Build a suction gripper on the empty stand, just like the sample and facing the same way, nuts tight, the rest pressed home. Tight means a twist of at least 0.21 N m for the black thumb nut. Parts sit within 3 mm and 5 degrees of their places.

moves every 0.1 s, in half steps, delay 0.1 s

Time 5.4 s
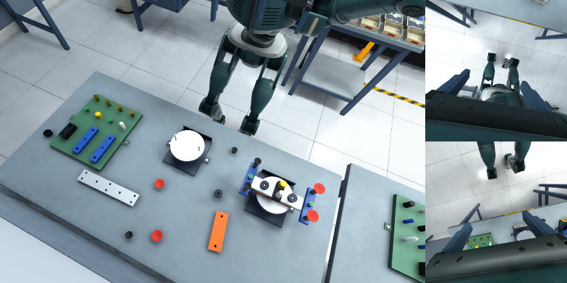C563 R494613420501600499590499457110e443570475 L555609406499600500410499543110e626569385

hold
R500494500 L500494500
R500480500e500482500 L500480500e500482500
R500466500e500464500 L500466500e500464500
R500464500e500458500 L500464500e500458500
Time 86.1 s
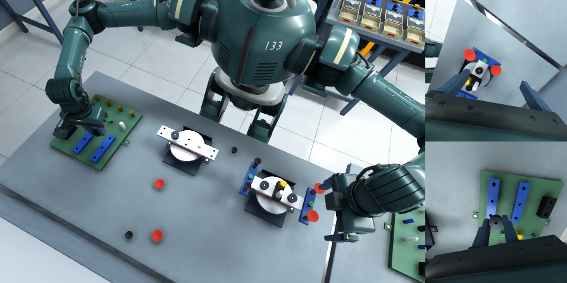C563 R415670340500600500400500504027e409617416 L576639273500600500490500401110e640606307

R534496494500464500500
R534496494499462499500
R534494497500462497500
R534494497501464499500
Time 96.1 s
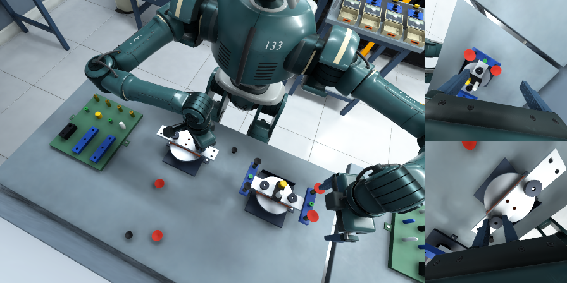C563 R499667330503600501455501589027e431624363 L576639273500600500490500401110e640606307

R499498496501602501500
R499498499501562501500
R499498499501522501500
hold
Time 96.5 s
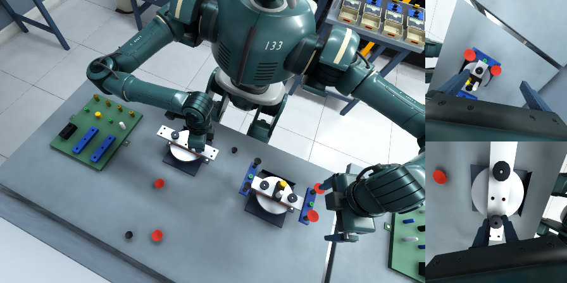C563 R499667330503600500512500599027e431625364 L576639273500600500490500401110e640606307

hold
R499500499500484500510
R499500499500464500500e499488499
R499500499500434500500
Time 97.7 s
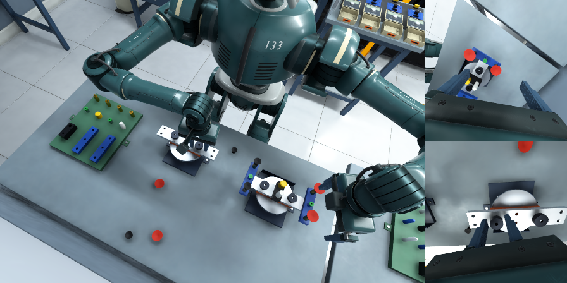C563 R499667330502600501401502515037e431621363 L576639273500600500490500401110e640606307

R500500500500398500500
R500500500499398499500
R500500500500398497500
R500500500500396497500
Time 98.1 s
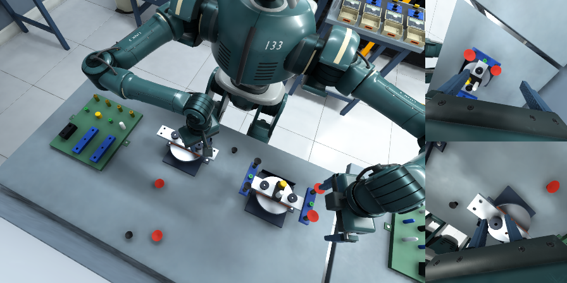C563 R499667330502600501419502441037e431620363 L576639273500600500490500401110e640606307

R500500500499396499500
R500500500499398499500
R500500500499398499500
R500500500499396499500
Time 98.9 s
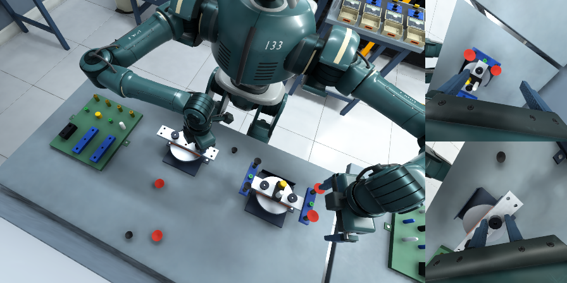C563 R499667330501600501559500419037e431617362 L576639273500600500490500401110e640606307

R500500500499398499500
R500500500499396499500
R500500500500396500500
R500500500500398500500
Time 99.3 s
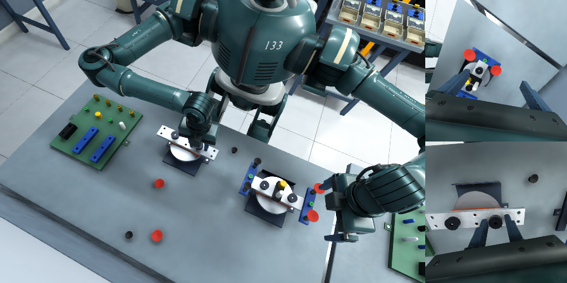C563 R499667330502600500599498484037e430616363 L576639273500600500490500401110e640606307

R500500500499398499500
R500500500499396499500
R500500500499410499479
R500500500500486500500
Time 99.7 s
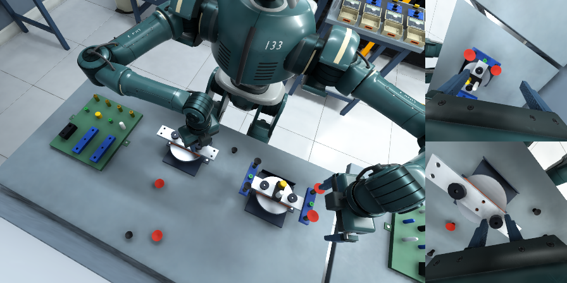C563 R499667330503600500582498558037e430616363 L576639273500600500490500401110e640606307

R500500500501564501500
R499500499501600501500
R499500499501606501500
R500498500501606501500e501500499
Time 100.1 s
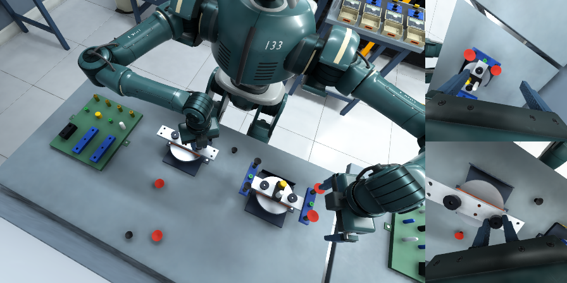C563 R499668330502600500599498516027e430616363 L576639273500600500490500401110e640606307

R500498500501606501500
R500498500501606501500
R501498499501606501500
R501498499501606501500
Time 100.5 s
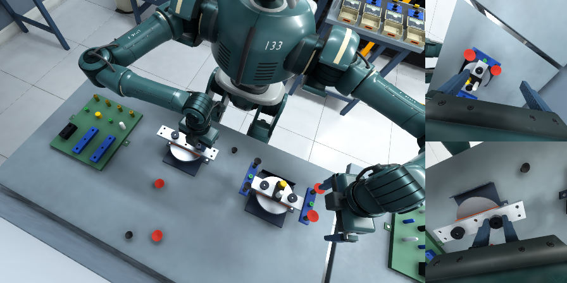C563 R499668330502600500580498440027e430617363 L576639273500600500490500401110e640606307

R501498499501606501500
R501498499501606501500
R501498499501606501500
R501498499501606501500
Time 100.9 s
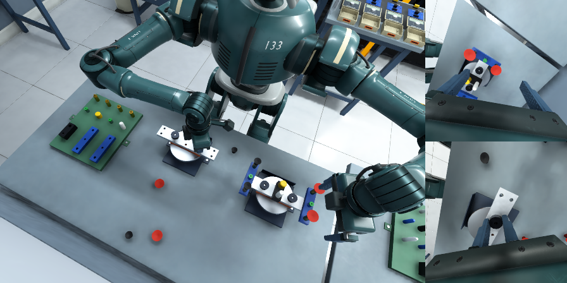C563 R499668330502600501513500401027e430618363 L576639273500600500490500401110e640606307

R503498497501606501500e504498496
R503498497501606501500
R503498497500606500500
R503498497500606500500
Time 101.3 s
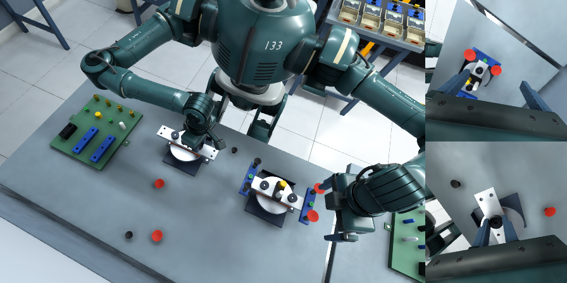C563 R499668330501600501437502422027e431619363 L576639273500600500490500401110e640606307

R501498496500606500500
R501498496500606500500
R501498496501606501500
R501498496500606503500
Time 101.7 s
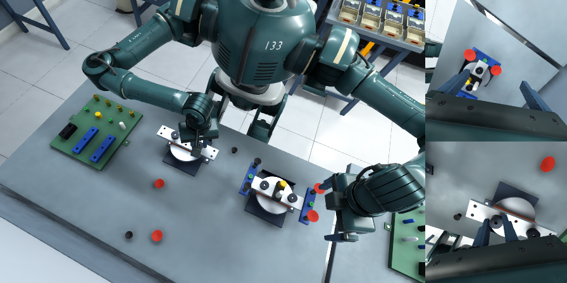C563 R499668330502600502400503491027e431621363 L576639273500600500490500401110e640606307

R501498496500606503500
R501498496499606501500
R500498497499606501500
R500498497501606501500
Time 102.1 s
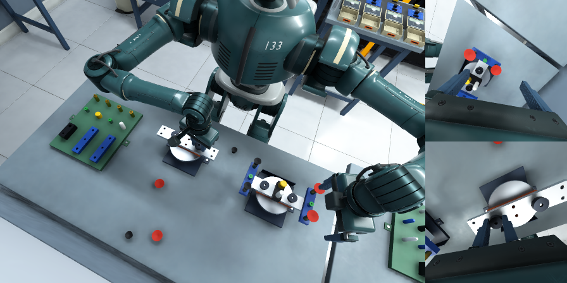C563 R499668330503600501425501566026e431623363 L576639273500600500490500401110e640606307

R500498497501606501500
R500498497501606501500e500500500
R500498497501598501500
R500498497501560501500
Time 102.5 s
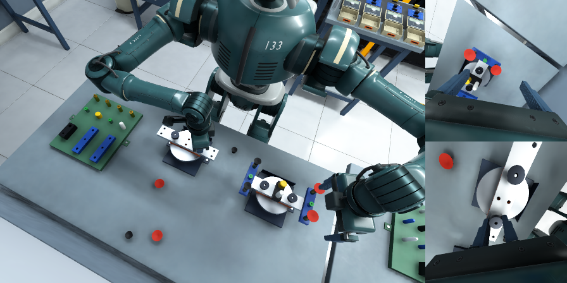C563 R499668330503600500494500600026e431624364 L576639273500600500490500401110e640606307

R499498499501522501500
hold
hold
R499500499500484500510
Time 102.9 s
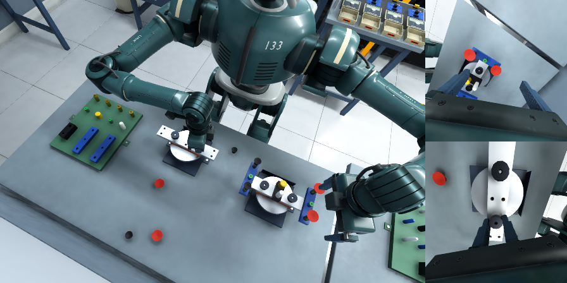C563 R499668330503600500513499599026e431624364 L576639273500600500490500401110e640606307

R499500499500462500500
R499500499500434500500
R500500500500410500500
R500500500499400499500
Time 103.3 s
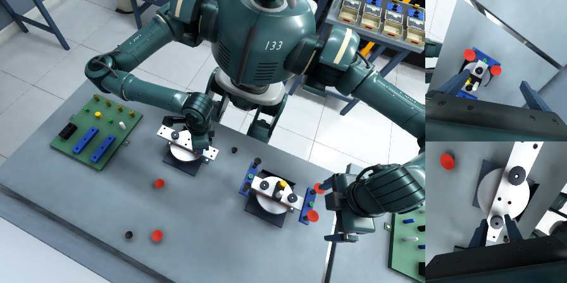C563 R499667330503600500476500597036e431624363 L576639273500600500490500401110e640606307

R500500500499396499500
R500500500497396500500
R500500500497398500500
R500500500499398499500
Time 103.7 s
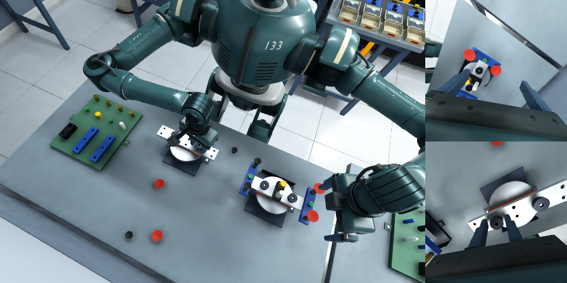C563 R499668330503600500414502552036e431622363 L576639273500600500490500401110e640606307

R500500500499396499500
R500500500497396500500
R500500500497398500500
R500500500499398499500
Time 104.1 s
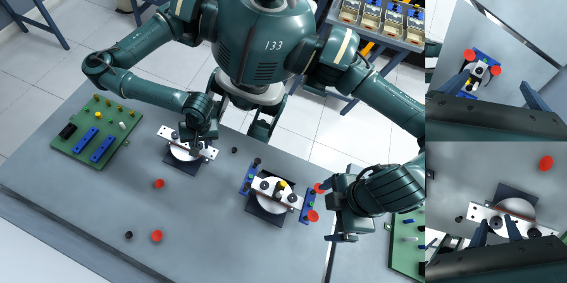C563 R499668330503600500403502476036e430620363 L576639273500600500490500401110e640606307

R500500500500396500500
R500500500497396500500
R501500499499398499500
R500500500499398499500
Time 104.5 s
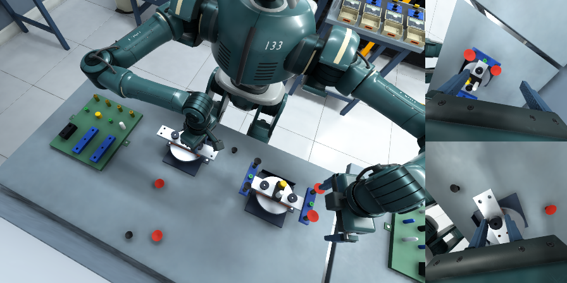C563 R499668330503600499448501415036e430619363 L576639273500600500490500401110e640606307

R500500500499396499500
R500500500497396500500
R500500500497398500500
R500500500500398500500
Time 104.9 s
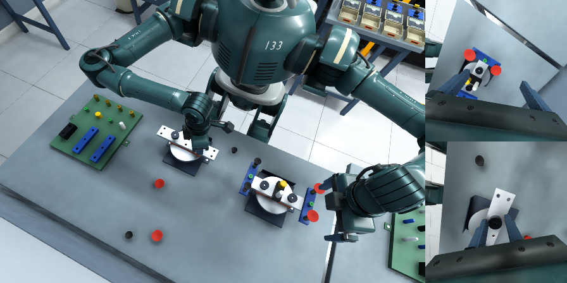C563 R499668330503600499523499403036e430618363 L576639273500600500490500401110e640606307

R500500500500396500500
R500500500499396499500
R501500501499398499500
R500500500497398500500
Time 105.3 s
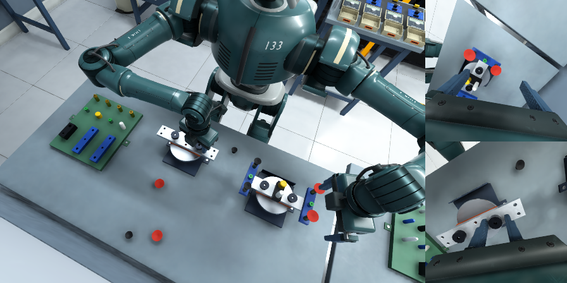C563 R499668330503600500585497448036e430617363 L576639273500600500490500401110e640606307

R500500500497396500500
R500500500499396499500
R500500500499398499500
R500500500499398499500
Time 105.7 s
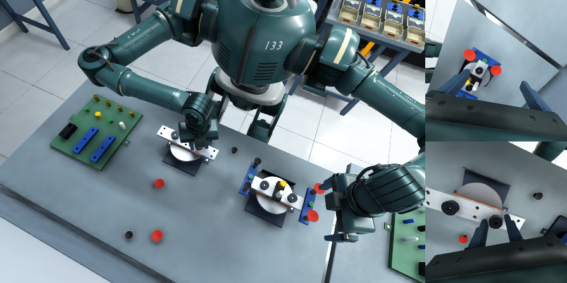C563 R499668330503600500597497523036e430616363 L576639273500600500490500401110e640606307

R500500500499412501479
R500500500499484501500
R500500500501562501500e501498499
R500500500503600500500
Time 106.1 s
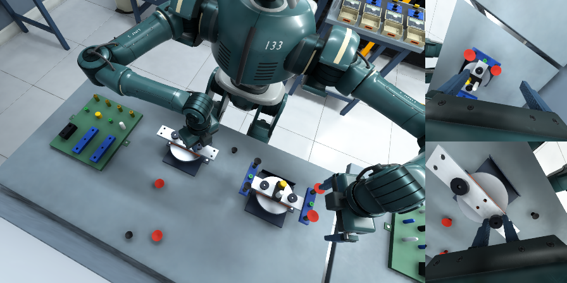C563 R499668330503600500584498553027e430616363 L576639273500600500490500401110e640606307

R500500500503606500500
R500500500501606499500
R500500500500606500500
R500498500503606500500
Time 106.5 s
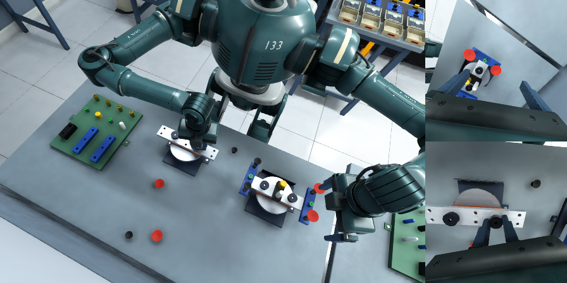C563 R499668330503600500597497477027e430616363 L576639273500600500490500401110e640606307

R503498500503606500500
R503498500501606501500e503500497
R503498500501606501500
R504498499501606501500
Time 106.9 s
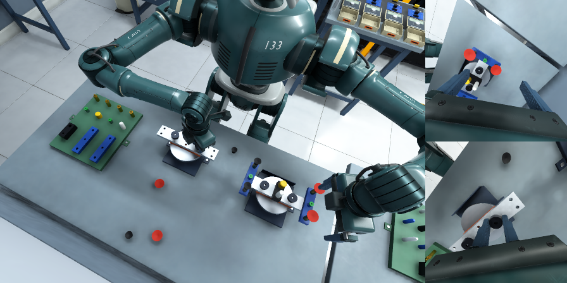C563 R499668330503600500541499409027e430617363 L576639273500600500490500401110e640606307

R504498499500606500500
R503498497501606499500
R503498497501606499500
R503498497500606500500
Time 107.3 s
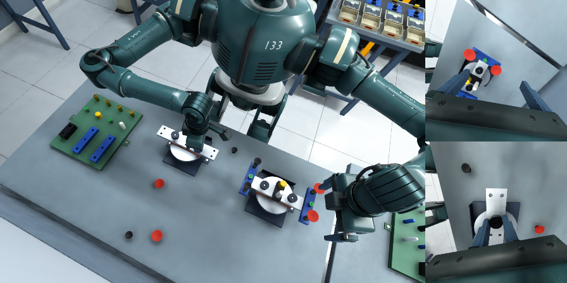C563 R499668330503600500473501404027e430619363 L576639273500600500490500401110e640606307

R504498496501606501500e500498497
R504498496503606500500
R503498494501606499500
R501498496500606500500
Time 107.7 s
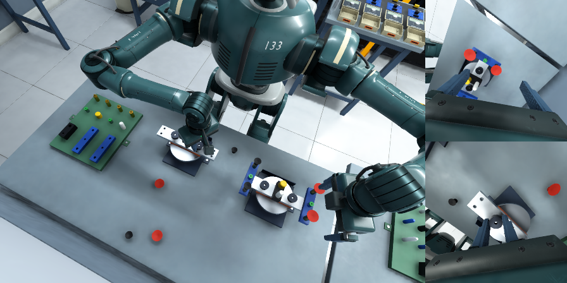C563 R499668330502600501412502453027e430619363 L576639273500600500490500401110e640606307

R501498496500606500500
R501498496500606500500
R500498494500606500500
R500498494501606501500
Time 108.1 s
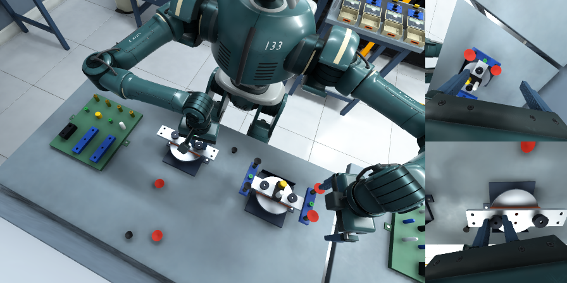C563 R499668330503600500405502531027e430621363 L576639273500600500490500401110e640606307

R500498494501606501500
R499498496501606501500
R499498496501606501500
R499498496501606501500
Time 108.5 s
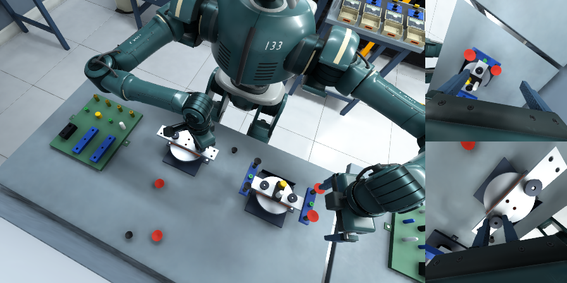C563 R499668330503600501456501590027e431623363 L576639273500600500490500401110e640606307

R499498496501600501500
R497498497501562501500
R499498499501522501500
hold
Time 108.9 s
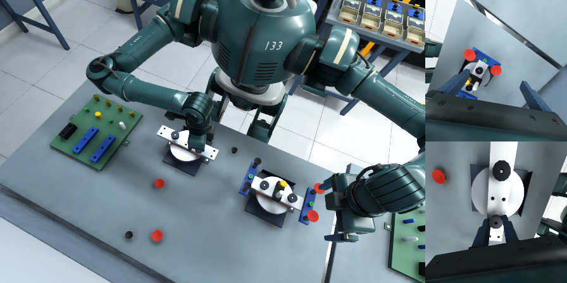C563 R499668330504600500512500599027e431625364 L576639273500600500490500401110e640606307

hold
R499500499501484501510
R499500499501464501500
R499500499500434500500
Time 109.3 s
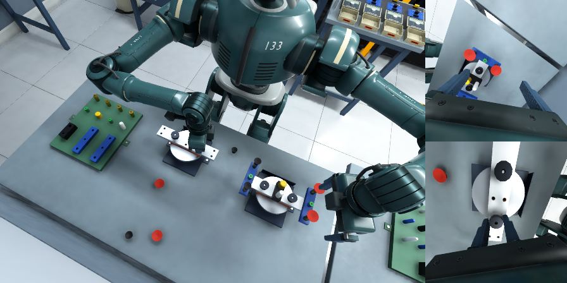C563 R499668330503600500504500600034e431625364 L576639273500600500490500401110e640606307

R500500500497408500500
R500500500497400500500
R500500500499398499500e499484499
R500500500499396499500
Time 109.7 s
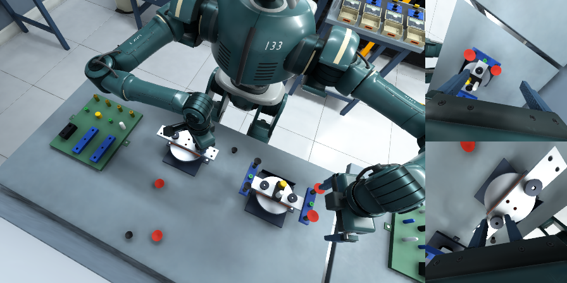C563 R499668330503600500441502581037e431624363 L576639273500600500490500401110e640606307

R500500500497396500500
R500500500497398500500
R500500500499398499500
R500500500499398499500
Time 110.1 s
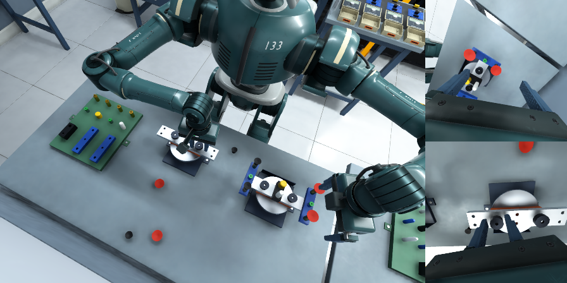C563 R499668330503600500401503515037e430621363 L576639273500600500490500401110e640606307

R500500500497396500500
R500500500497396500500
R500500500499398499500
R500500500499398499500
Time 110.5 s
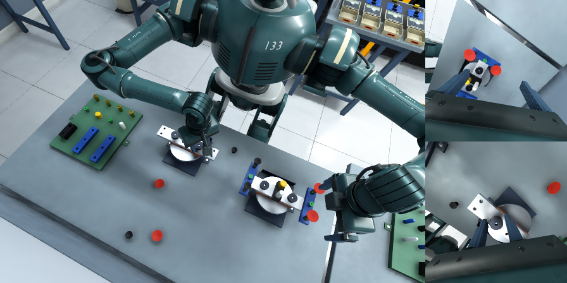C563 R499668330503600500425502433037e430619363 L576639273500600500490500401110e640606307

R500500500499396499500
R500500500499396499500
R500500500497398500500
R500500500497398500500
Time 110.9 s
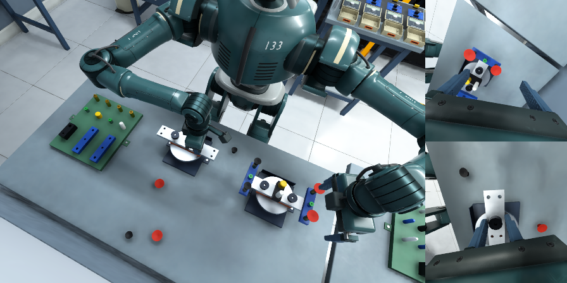C563 R499668330504600500485501401037e430619363 L576639273500600500490500401110e640606307

R500500500499396499500
R500500500499398499500
R500500500499398499500
R500500500497396500500
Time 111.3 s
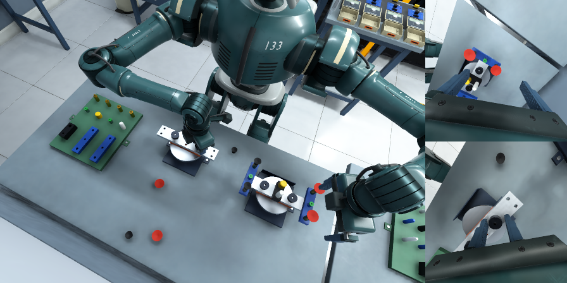C563 R499668330504600501559498419037e430618363 L576639273500600500490500401110e640606307

R500500500497396500500
R501500501499398499500
R500500500499398499500
R500500500497396500500
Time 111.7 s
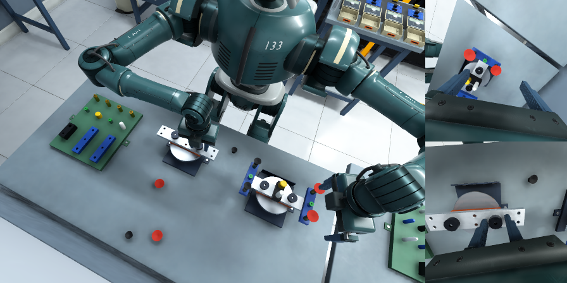C563 R499668330504600501599496484037e430617363 L576639273500600500490500401110e640606307

R500500500497396500500
R500498500499398499500
R500498500499412499479
R500500500500484500500
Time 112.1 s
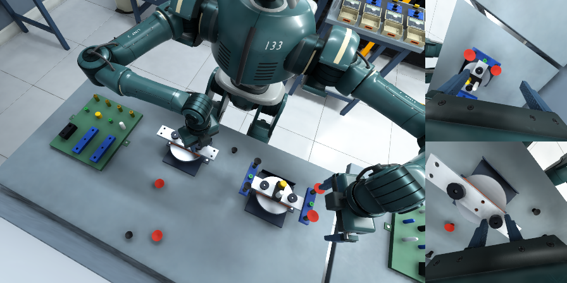C563 R499668330504600501582497557037e430616363 L576639273500600500490500401110e640606307

R500502500501564501500e501498499
R500500500501600501500
R500500500503606500500
R500500500503606500500
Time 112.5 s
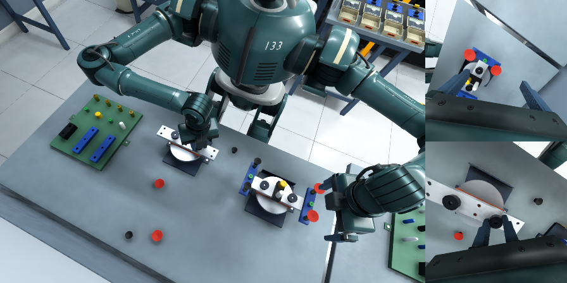C563 R499668330503600501599497517027e430615363 L576639273500600500490500401110e640606307

R500500500503606500500
R503500500501606501500
R503500500501606501500
R503500500503606500500
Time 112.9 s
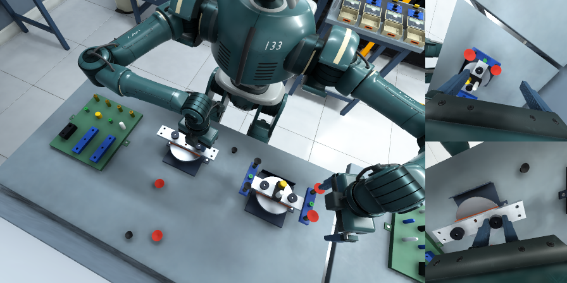C563 R499668330503600500580498440027e430617363 L576639273500600500490500401110e640606307

R503500500501606499500
R504500499501606499500e499502501
R503500497503606500500
R503500497503606500500
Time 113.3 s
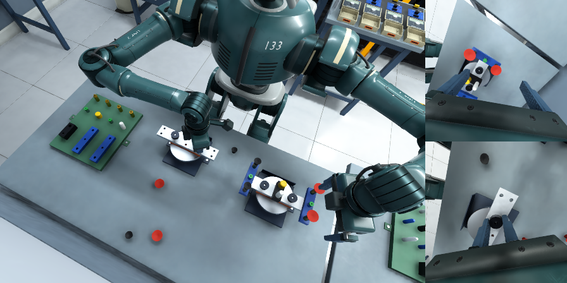C563 R499668330503600500502500400026e430618364 L576639273500600500490500401110e640606307

R503500497503606500500
R503500497501606499500
R503500497501606499500
R501500496503606500500
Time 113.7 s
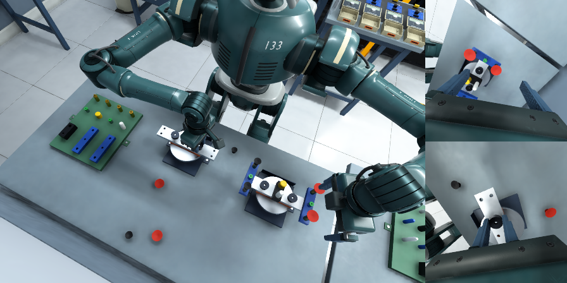C563 R499668330503600499437502422026e430619364 L576639273500600500490500401110e640606307

R501500496503604500500
R501500496501606499500
R501500496500606500500e501500499
R501500496501606501500
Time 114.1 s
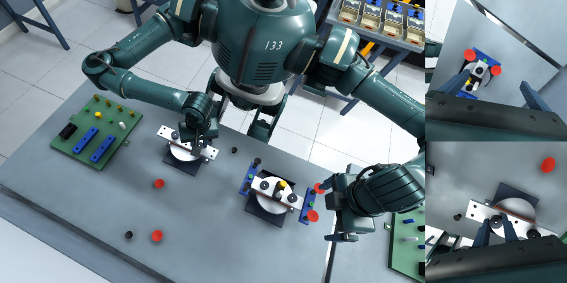C563 R499668330503600500400503491026e430621364 L576639273500600500490500401110e640606307

R501500496501608501500
R500500494501606501500
R499500496501606501500
R499500496501606501500
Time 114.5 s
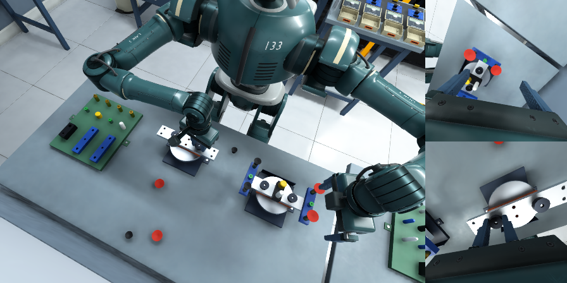C563 R499668330503600500424502565026e431622363 L576639273500600500490500401110e640606307

R499500496501606501500
R499500496503606500500
R500500497503600500500
R499500499501562501500
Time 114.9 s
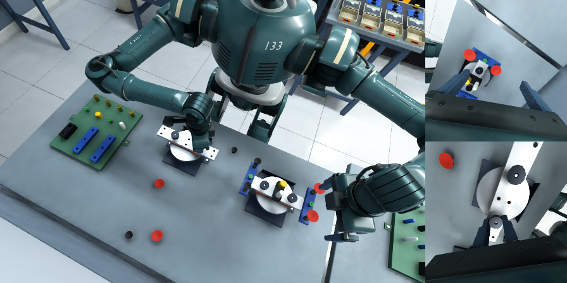C563 R499668330503600500494500600026e431624364 L576639273500600500490500401110e640606307

R499498499501522501500
hold
hold
R499500499501484501510
